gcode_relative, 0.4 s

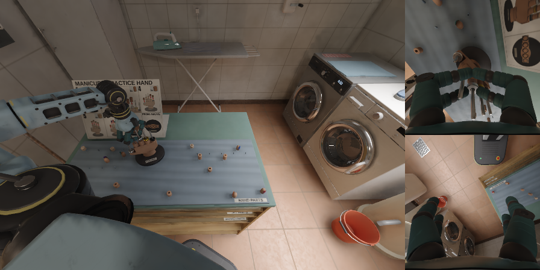R 334 -240 456, 0 0 -100, 0 100 0, 112, tips 19 -66 131, 19 66 131, -19 66 131, -19 -66 131. L 343 489 145, 2 3 -100, 98 18 2, 0, tips 19 6 108, 19 -6 108, -19 -13 108, -19 14 109. Base. Head 29 49. Camera 121 39 632, 58 31 -75, 48 -88 0

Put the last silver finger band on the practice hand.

T2 G91 G1 X-0.3 Y-0.6 Z-4.6
